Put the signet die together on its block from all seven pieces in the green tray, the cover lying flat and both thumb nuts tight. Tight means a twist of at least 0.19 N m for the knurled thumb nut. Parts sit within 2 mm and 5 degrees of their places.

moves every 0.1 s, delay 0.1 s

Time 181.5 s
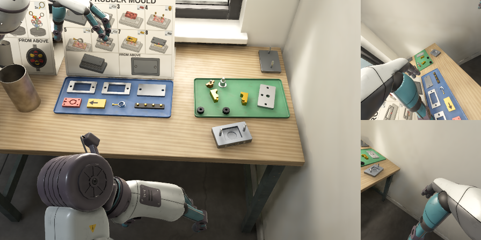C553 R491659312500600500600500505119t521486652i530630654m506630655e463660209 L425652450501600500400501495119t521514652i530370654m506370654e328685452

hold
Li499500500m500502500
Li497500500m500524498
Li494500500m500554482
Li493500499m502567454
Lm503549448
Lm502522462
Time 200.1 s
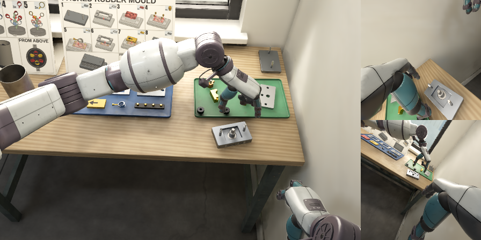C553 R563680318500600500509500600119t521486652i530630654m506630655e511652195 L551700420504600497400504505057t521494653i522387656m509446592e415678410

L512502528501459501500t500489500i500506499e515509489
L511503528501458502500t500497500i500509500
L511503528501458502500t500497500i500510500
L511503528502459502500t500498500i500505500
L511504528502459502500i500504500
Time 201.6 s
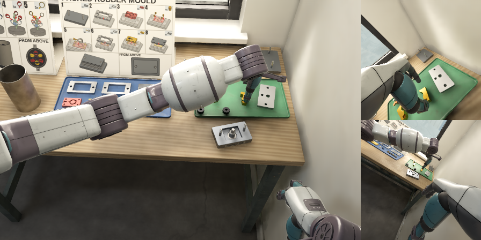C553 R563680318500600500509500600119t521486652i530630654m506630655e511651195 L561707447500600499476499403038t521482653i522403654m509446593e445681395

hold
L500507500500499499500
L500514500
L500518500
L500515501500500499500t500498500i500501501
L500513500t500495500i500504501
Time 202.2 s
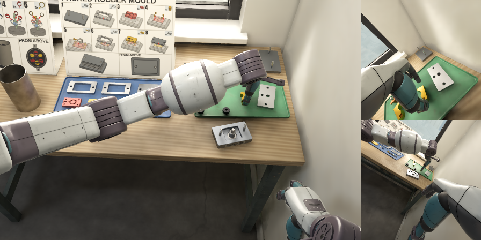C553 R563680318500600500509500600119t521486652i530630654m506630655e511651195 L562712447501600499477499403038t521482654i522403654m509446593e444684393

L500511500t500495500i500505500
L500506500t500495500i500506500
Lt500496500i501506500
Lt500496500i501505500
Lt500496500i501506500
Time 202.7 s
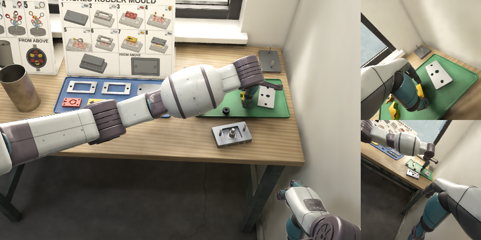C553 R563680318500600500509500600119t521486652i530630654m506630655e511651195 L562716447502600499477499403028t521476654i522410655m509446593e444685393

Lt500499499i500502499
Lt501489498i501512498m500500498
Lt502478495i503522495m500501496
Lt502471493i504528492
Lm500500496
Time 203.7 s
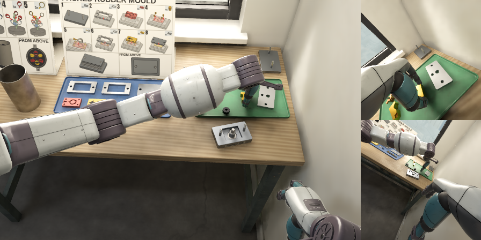C553 R563680318500600500509500600119t521486652i530630654m506630655e511651195 L562713447502600499477500403024t521474653i522413655m509446585e444683394

L494460489500520500500e481490520
L490470483500531500500t503471492m500500496e467494523
L488484478500540500500
L486495476499544500500
L486498476499545500500m500498499
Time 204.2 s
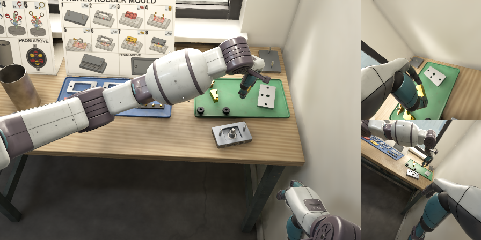C553 R563680318500600500509500600119t521486652i530630654m506630655e511652195 L557699439501600501434501425024t521473653i522413655m509446580e428680404

L486500476498545500500
L487500476498545500500
L487499476498545500500
L487499477498545499500
L486500477498545500500
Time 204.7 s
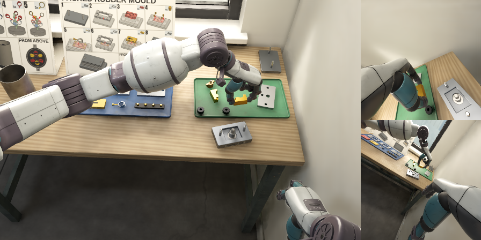C553 R563680318500600500509500600119t521486652i530630654m506630655e511651195 L550699425501600501400501504025t521473653i522412655m509444579e415674412

L486500477498545500500
L487499476498545500500e514495500
L487500476498545500500
L487501475498545501500
L487501477499544502500
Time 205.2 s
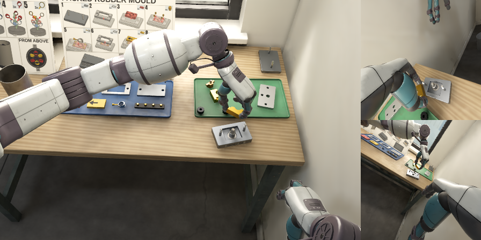C553 R563680318500600500509500600119t521486652i530630654m506630655e511652195 L543699413502600500433501574025t521473653i522412655m509444579e421671413

L488507478499540502500
L490513482499533501500
L494517488499521501500
L497515495499510501500
L499510499
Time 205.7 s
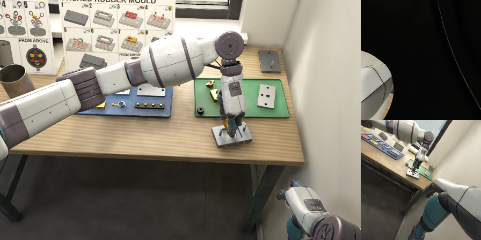C553 R563680318500600500509500600119t521486652i530630654m506630655e511651195 L539705406502600500475501597025t521473653i522412655m509444579e429671410

hold
hold
hold
hold
L500502499501499497500
L499504499502498494500
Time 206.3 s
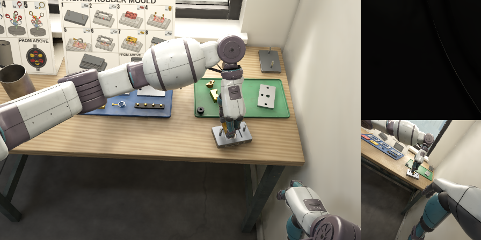C553 R563680318500600500509500600119t521486652i530630654m506630655e511651195 L539707405503600500475501597025t521473653i522412655m509444579e429671410

L499505499502499495500
L499505500
L500506500
L501508500
L501507500
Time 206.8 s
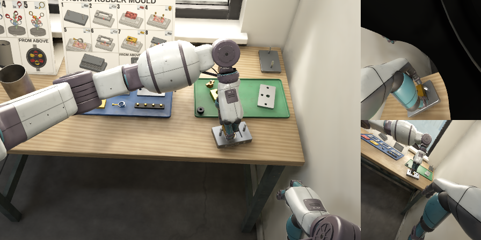C553 R563680318500600500509500600119t521486652i530630654m506630655e511652195 L539710405507600501474500597025t521473653i522412655m509444579e426673410

L500505500
L500503500
L500503500
L500504500
L500504500
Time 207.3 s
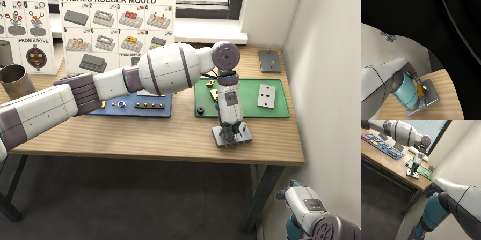C553 R563680318500600500509500600119t521486652i530630654m506630655e511651195 L539712406507600501474500597025t521473653i522413655m509444579e426674410

hold
hold
hold
L500499500
L501498500
L501497500
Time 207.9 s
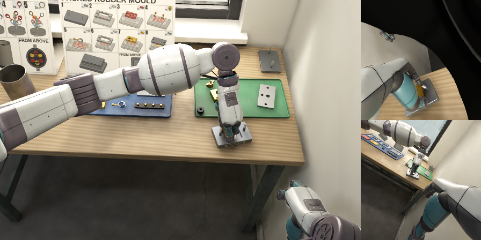C553 R563680318500600500509500600119t521486652i530630654m506630655e511652195 L539713406507600501475501597025t521473653i522413655m509444579e426674409

Lt504472493
hold
hold
hold
L499501500501500499500
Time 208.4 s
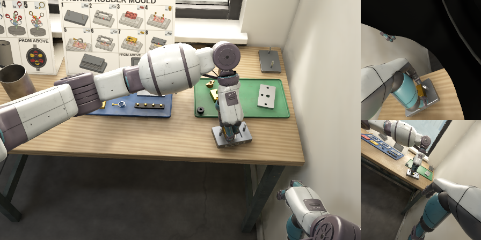C553 R563680318500600500509500600119t521486652i530630654m506630655e511651195 L539712406507600501474500597025t522474653i522413655m509444579e426674410

hold
L499501500
hold
hold
Lt501485497i502515497
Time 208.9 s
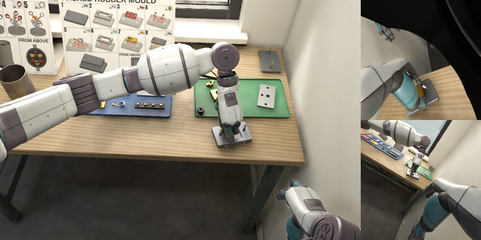C553 R563680318500600500509500600119t521486652i530630654m506630655e511651195 L539713406507600502475500597025t522474653i522413655m509444579e425674410

Lt500499500i500501500
Lt500501500i500499500
hold
Lt501500500i500499500
Lt500501500
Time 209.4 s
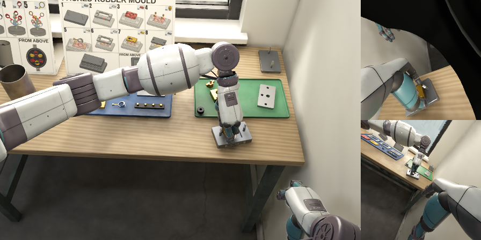C553 R563680318500600500509500600119t521486652i530630654m506630655e511652195 L539712406507600502474500597029t522476653i522410655m509444579e425674410

Lt500505500i499495500m500500501
Lt500506500i499493500m500501506
Lt500504500i500495500m500502509
Lt500501500m500502509
L500497500m500500507
L500487500t500499500m500500505
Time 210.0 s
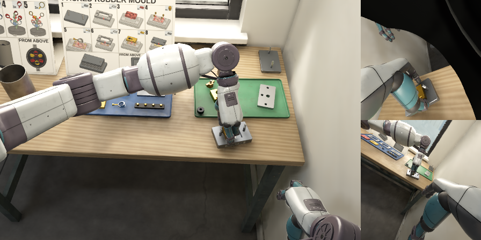C553 R563680318500600500509500600119t521486652i530630654m506630655e511652195 L539712406507600502474500597035t522481653i522404655m509446588e425674410

L500475503t500501500i500499500
L498472518500499501500i500498500
L495476536499498502500
L492488550499498502500
L492498556499498503500m500500501
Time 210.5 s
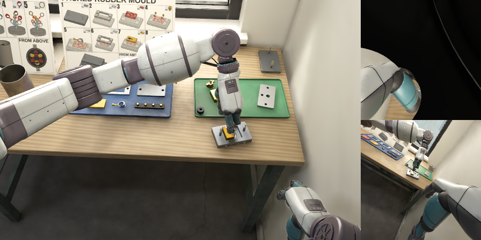C553 R563680318500600500509500600119t521486652i530630654m506630655e511651195 L537701415506600502473500596036t522481653i522403655m509446592e427667413

L492504558499498503500
L492504557499497503500
L492506551499497503500
L493507544500498503500
L496510530
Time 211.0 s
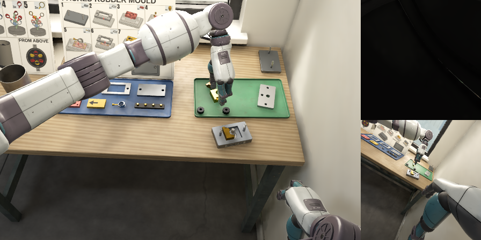C553 R563680318500600500509500600119t521486652i530630654m506630655e511652195 L533703443501600498469502595037t522482653i522402655m509446593e436658415

L498511517
L499508506
hold
hold
hold
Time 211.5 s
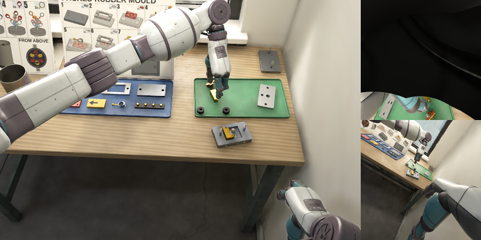C553 R563680318500600500509500600119t521486652i530630654m506630655e511651195 L532707450500600499469501595037t522482653i522402655m509446593e438657414

hold
L501508500
L501515500501499500500
L500518500
L500516500t500498500i500502500
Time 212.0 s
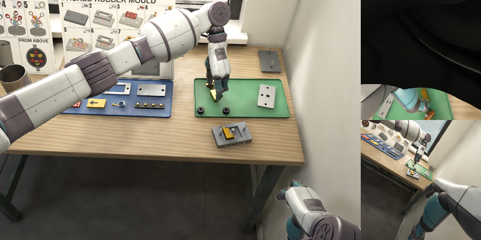C553 R563680318500600500509500600119t521486652i530630654m506630655e511652195 L532711450500600500468500595037t522482653i522402655m509446593e438658414

L500513500t500495500i500505500
L500511499i500505500
Lt499496500i500506500
L500502500t499496500i500506500
Lt500496500i501506500
